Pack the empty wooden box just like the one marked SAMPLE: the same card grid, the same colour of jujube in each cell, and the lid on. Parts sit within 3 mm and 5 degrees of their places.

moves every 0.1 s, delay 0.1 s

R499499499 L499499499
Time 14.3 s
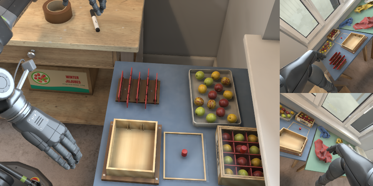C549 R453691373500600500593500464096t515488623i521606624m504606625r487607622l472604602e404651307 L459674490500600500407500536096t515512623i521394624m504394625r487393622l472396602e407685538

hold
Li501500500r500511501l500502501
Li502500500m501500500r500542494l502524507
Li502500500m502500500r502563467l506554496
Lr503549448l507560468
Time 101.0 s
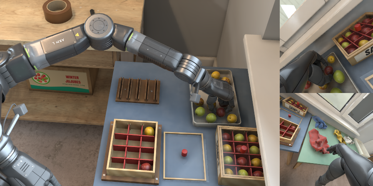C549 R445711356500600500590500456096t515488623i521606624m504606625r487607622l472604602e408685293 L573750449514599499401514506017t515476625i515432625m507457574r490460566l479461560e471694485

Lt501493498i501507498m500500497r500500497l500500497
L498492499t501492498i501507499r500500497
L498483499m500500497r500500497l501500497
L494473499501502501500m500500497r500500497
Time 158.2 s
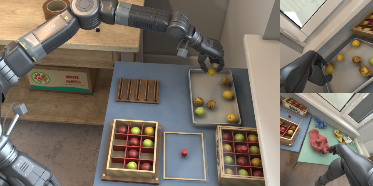C549 R445711356500600500590500456096t515488623i521606624m504606625r487607622l472604602e408685292 L566734482517599502403516518015t515475624i515433625m507457567r491460559l479460554e458687504

L468498457500519503500m500499499r499499499l500499499
L467499456500519503500
L467498456500520503500
L467498456500520503500
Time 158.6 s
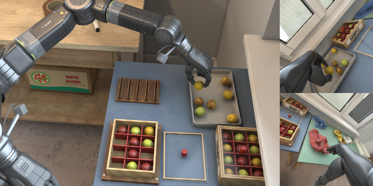C549 R445711356500600500590500456096t515488623i521606624m504606625r487607622l472604602e408685292 L551733461513599498413512548015t515475624i515433625m507456564r490459558l478459553e453686509

L467499456500519503500
L468499457500519503500
L468499457501519503500e506502494
L468499456501519503500
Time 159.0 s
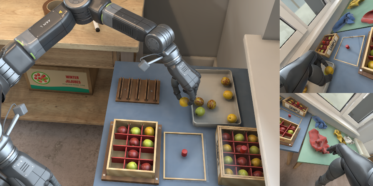C549 R445711356500600500590500456096t515488623i521606624m504606625r487607622l472604602e408685292 L539733445509600496427509568015t515475624i515433625m507456564r490459558l478458553e454686508

L468500456501519503500
L468498456501519502500
L468499457502519502500
L468500457502519502500
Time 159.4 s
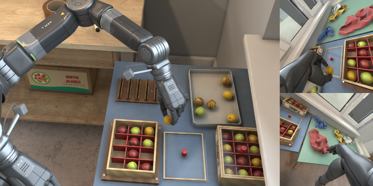C549 R445711356500600500590500456096t515488623i521606624m504606625r487607622l472604602e408685293 L523733424504600497452504588015t515475624i515433625m507456564r490459558l478458553e458684502

L470504459501518502500
L473509463501516502500
L480513474501512501500
L488515485501509500500
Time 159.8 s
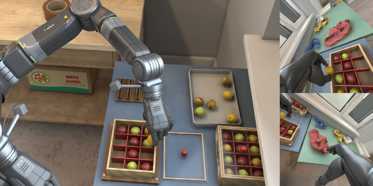C549 R445711356500600500590500456096t515488623i521606624m504606625r487607622l472604602e408685293 L511736407500600499476501597015t515475624i515433625m507456564r490459558l478458553e463684494

L495510494500505500500
hold
hold
hold
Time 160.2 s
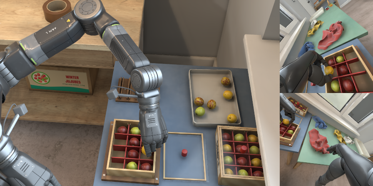C549 R445711356500600500590500456096t515488623i521606624m504606625r487607622l472604602e408685293 L509740405500600500482501598015t515475624i515433625m507456564r490459558l478458553e464685493

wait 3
L500499501
hold
L499499500
hold
hold
L499503499
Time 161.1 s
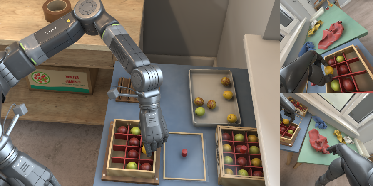C549 R445711356500600500590500456096t515488623i521606624m504606625r487607622l472604602e408685293 L510740405500600499482501598015t515475624i515433625m507456564r490459558l478458553e464685494

L498507498
L498509499
L499508499
L499505500
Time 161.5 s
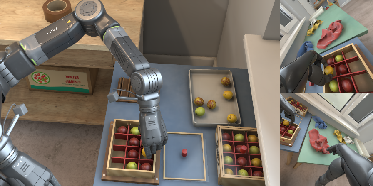C549 R445711356500600500590500456096t515488623i521606624m504606625r487607622l472604602e408685293 L510744405500600500482500598015t515475624i515433625m507456564r490459558l478458553e465686493

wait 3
Lt500496499i500504499
L499498499t500501500i500501500
Li500499500
Lt500501500i500498500
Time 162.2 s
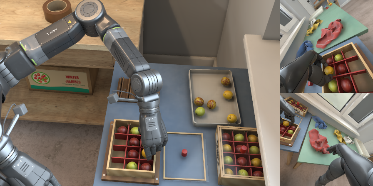C549 R445711356500600500590500456096t515488623i521606624m504606625r487607622l472604602e408685293 L510745405500600500482501598017t515476624i515433626m507456564r490459558l478458553e465686493

Lt500502500i500498500
Lt500503500i500497500
Lt500502500i500496500m500501503r500500502l500501502
Li500497500m500500506r500500504l500502504
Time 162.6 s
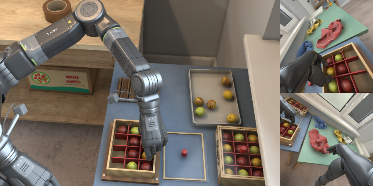C549 R445711356500600500590500456096t515488623i521606624m504606625r487607622l472604602e408685293 L510745405500600500482501598021t515478624i515430626m507456565r490459558l478459553e465686493

Li500499500m500501507r500501503l500500503
Lm500500506r500500502l500500502
L499498500m500500502r500500502l500500502
Lm499500502r500500502
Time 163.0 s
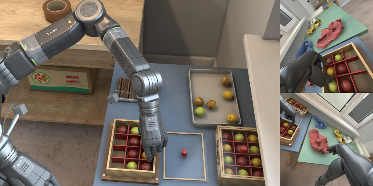C549 R445711356500600500590500456096t515488623i521606624m504606625r487607622l472604602e408685293 L510745405500600500482501598022t515479624i515427626m507457573r490459562l478459556e465686493

L499492500r500500502
L499484500r500500502l501500501
L504480505500498499500r500500502
L513482514501497498500
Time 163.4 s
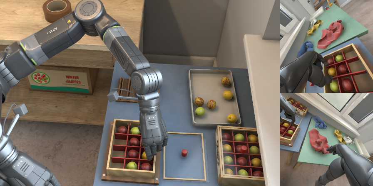C549 R445711356500600500590500456096t515488623i521606624m504606625r487607622l472604602e408685293 L510741405500600499481501598022t515479624i515427626m506457574r490459564l478460558e464685494

L523487524502495498500l500501501
L531492530502494498500
L534496534503494498500r500500501
L535498535503494497500
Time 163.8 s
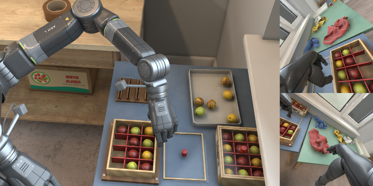C549 R445711356500600500590500456096t515488623i521606624m504606625r487607622l472604602e408685293 L521736416503600502474499597022t515479624i515427626m506457574r490459565l478461559e463685496

L535498535503494497500
L535498535503493497500l501500500
L535499535503493497500
L535500535504494497500
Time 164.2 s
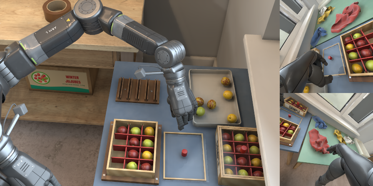C549 R445711356500600500590500456096t515488623i521606624m504606625r487607622l472604602e408685293 L535736430506600506466497594022t515479624i515427626m506457574r490459566l478461559e463686495

L533502533504494497500
L531505530503494497500
L525509525503495497500
L517513517502496498500
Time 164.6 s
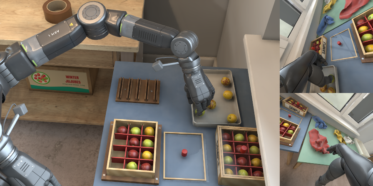C549 R445711356500600500590500456096t515488623i521606624m504606625r487607622l472604602e408685292 L552738446509599511456494590022t515479624i515427626m506457574r490459566l479461559e467690490

L509511509
L503504503501499499500
L499499500
hold
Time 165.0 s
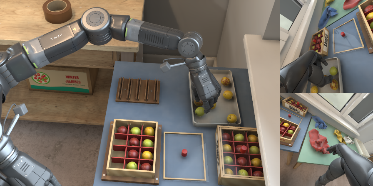C549 R445711356500600500590500456096t515488623i521606624m504606625r487607622l472604602e408685293 L556743449510599513454493588022t515479624i515427626m506457574r490459566l479461559e468691489

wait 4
L498498499
hold
hold
L498506499
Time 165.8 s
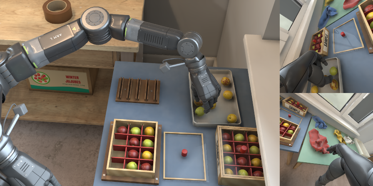C549 R445711356500600500590500456096t515488623i521606624m504606625r487607622l472604602e408685293 L555742449510599513454493588022t515479624i515427626m506457574r490459566l479461559e468691489

L498514499
L498517500
L499514500
L499507500
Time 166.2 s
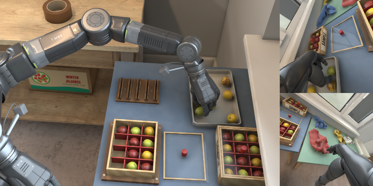C549 R445711356500600500590500456096t515488623i521606624m504606625r487607622l472604602e408685292 L555749449510599514454492588022t515479624i515427626m506457574r490459566l479461559e468694490

L498501499
hold
hold
Lt500497500i500504500
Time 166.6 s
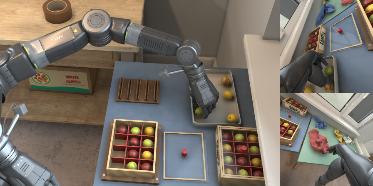C549 R445711356500600500590500456096t515488623i521606624m504606625r487607622l472604602e408685293 L555750449510599513454493588022t515479624i515427626m506457574r490459566l479461559e468694490

Lt500495500i500506500
Lt500495500i500506500
Lt500496500i500505500
Li500505499
Lt501493498i501508497m500500498r500500497l500500498
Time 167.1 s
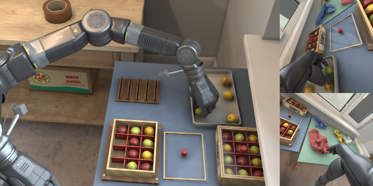C549 R445711356500600500590500456096t515488623i521606624m504606625r487607622l472604602e408685293 L555750449510599513454493588016t515475625i515432626m506457574r490459566l479461559e468694490

L499497500i501508498m501500497
L499489500t501491498i501509498m500500497r500500497l501500497
L498479499m500500497r500500497
L493470496499501500500m500500497l501500498
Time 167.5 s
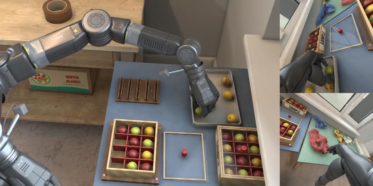C549 R445711356500600500590500456096t515488623i521606624m504606625r487607622l472604602e408685293 L555747449510599513454493588015t515475624i515433625m506457571r490459563l479461557e468693490

L485466491499503501500m500500497r500500497l500500498
L474470484498504501500
L464479478498504502500m500500497r500499497l500499498
L458488475498505502500
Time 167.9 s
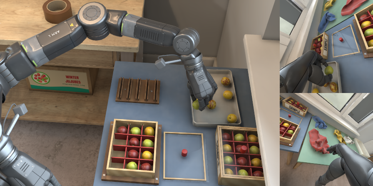C549 R445711356500600500590500456096t515488623i521606624m504606625r487607622l472604602e408685292 L547735444510599511458494590015t515475624i515434625m506457567r490460560l479461554e464687495

L456494473498505502500
L456498472498505502500t500492498m500499499r500499499l500499499e490501515
L457498472497505503500
L456499473497505503500
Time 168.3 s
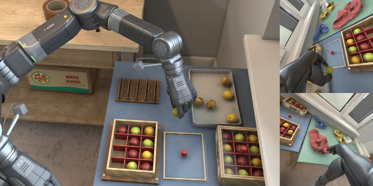C549 R445711356500600500590500456096t515488623i521606624m504606625r487607622l472604602e408685292 L529733433508599507465496593015t515475624i515434625m506456565r490458558l479459553e459686502

L456498473498505503500
L456498473498505502500
L456499472498505502500
L457500473498504503500
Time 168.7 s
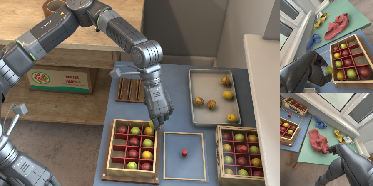C549 R445711356500600500590500456096t515488623i521606624m504606625r487607622l472604602e408685292 L510733421505600504472498596015t515475624i515434625m506456565r490458558l478459552e456684505

L457501473498505503500
L460504475498505502500
L464508477498504502500
L475513484499503502500
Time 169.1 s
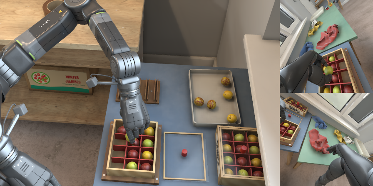C549 R445711356500600500590500456096t515488623i521606624m504606625r487607622l472604602e408685293 L495735411502600501478499597015t515475624i515434625m506456565r490458558l478459552e456682504

L486515491499502501500
L494510497499501501500
L497503499
hold
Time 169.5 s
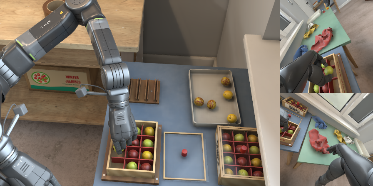C549 R445711356500600500590500456096t515488623i521606624m504606625r487607622l472604602e408685293 L488740407500600500481500598015t515475624i515434625m506456565r490458558l478459552e457683503

hold
L499503500
L499507500
L498510500
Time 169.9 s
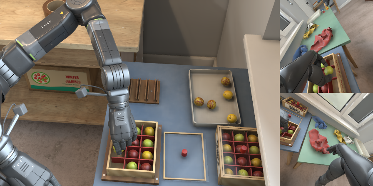C549 R445711356500600500590500456096t515488623i521606624m504606625r487607622l472604602e408685293 L487742407500600500481500598015t515475624i515434625m506456565r490458558l478459552e457683503

L499509500
L499505500
hold
hold
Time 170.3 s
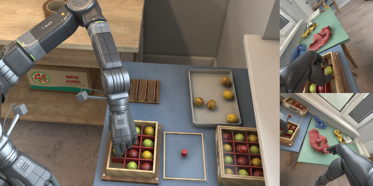C549 R445711356500600500590500456096t515488623i521606624m504606625r487607622l472604602e408685293 L487745407500600500481500598015t515475624i515434625m506456565r490458558l478459552e457684503

Lt500494499i501506499
Lt500498500i500502500
Lt500501500i500499500
Lt500501500
Lt500502500i500498500
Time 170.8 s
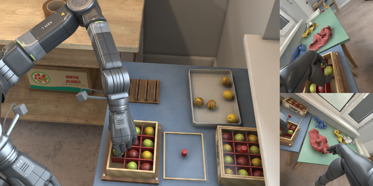C549 R445711356500600500590500456096t515488623i521606624m504606625r487607622l472604602e408685293 L487745407500600500481500598018t515476624i515432626m506456565r490458558l478459552e457684503

Lt500502500i500498500
Lt500503500i500497500
Lt500501500i500497500m500501505r500501504l500500502
Lm500500506l500500503
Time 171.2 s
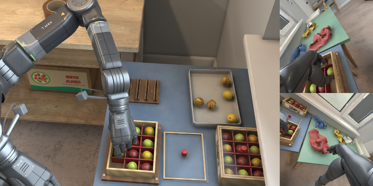C549 R445711356500600500590500456096t515488623i521606624m504606625r487607622l472604602e408685293 L487745407500600500481500598021t515479624i515429626m506456566r490458559l478459553e457684503

Lm500500506l500500503
Lm500500505r500500502l501503504
L499498499r500500502l501502503
L499496499r500500502l500501503
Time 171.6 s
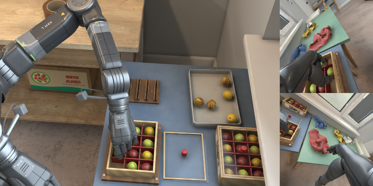C549 R445711356500600500590500456096t515488623i521606624m504606625r487607622l472604602e408685293 L487745407500600500481500598022t515478624i515427626m506457573r490459563l479461558e457684503

L499488500m500500501r500500502
L501480501499499499500r500500502
L512479506498496498500e496500505
L525482511497493497500r500501501e496504507
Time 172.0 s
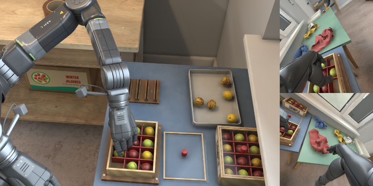C549 R445711356500600500590500456096t515488623i521606624m504606625r487607622l472604602e408685293 L490738408502600498478502598021t515478624i515427626m506457574r490459565l478461559e456683504

L537488516496490497500e498508506
L544492518495489496500
L547496519494489495500
L547498520495489495500
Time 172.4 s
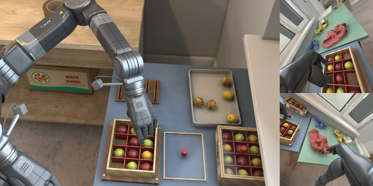C549 R445711356500600500590500456096t515488623i521606624m504606625r487607622l472604602e408685292 L508735415508599491464511593021t515478624i515427626m506457574r490460566l478461559e455686507

L547499520495488494500
L548498519495488494500
L547499519496489494500
L546499519496489493500
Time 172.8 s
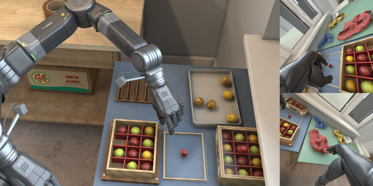C549 R445711356500600500590500456096t515488623i521606624m504606625r487607622l472604602e408685293 L530735423517598486450520584021t515478624i515427626m506457574r490460566l478461559e456689506

L547499519496488493500
L547499519497488493500
L547499518497489493500
L547499518497489493500
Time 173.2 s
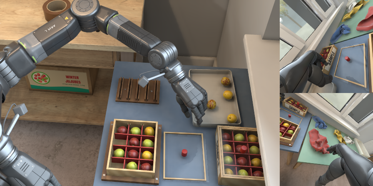C549 R445711356500600500590500456096t515488623i521606624m504606625r487607622l472604602e408685293 L551735431528595485439530574021t515478624i515427626m506457574r490460566l478461559e460691502

L547499518497488493500
L546501518497488493500
L544505517498489492500
L539510515498490493500
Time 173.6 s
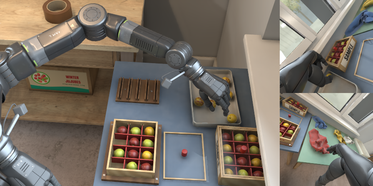C549 R445711356500600500590500456096t515488623i521606624m504606625r487607622l472604602e408685292 L572737440539591487431539561021t515478624i515427626m506457574r490460566l478461559e466695494

L528514510499491494500
L516516505499493495500
L506510501
hold
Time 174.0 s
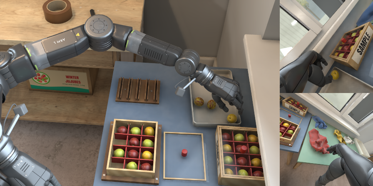C549 R445711356500600500590500456096t515488623i521606624m504606625r487607622l472604602e408685293 L581743443546588489428544554021t515478624i515427626m506457574r490460566l478461559e469700490

hold
hold
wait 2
L498506499
L498513499
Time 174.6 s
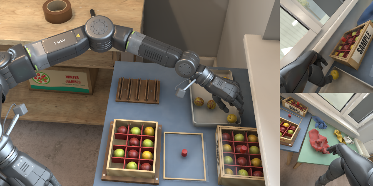C549 R445711356500600500590500456096t515488623i521606624m504606625r487607622l472604602e408685293 L581743443546588489428544554021t515478624i515427626m506457574r490460566l478461559e470701489

L499517500
L499515500
L498508499
hold
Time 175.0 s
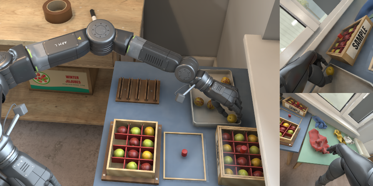C549 R445711356500600500590500456096t515488623i521606624m504606625r487607622l472604602e408685293 L581750443546588489428544554021t515478624i515427626m506457574r490460566l478461559e470704489

hold
hold
Lt500497500i500504500
Lt500495500i500507500
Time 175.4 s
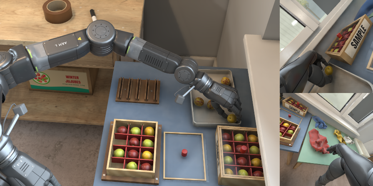C549 R445711356500600500590500456096t515488623i521606624m504606625r487607622l472604602e408685293 L581750443546588489428544554021t515478624i515428626m506457574r490460566l478461559e470704489

hold
Lt500499500i500502499
Lt501496499i501506498
Lt501493498i501509498m500500497r500500497l501500497
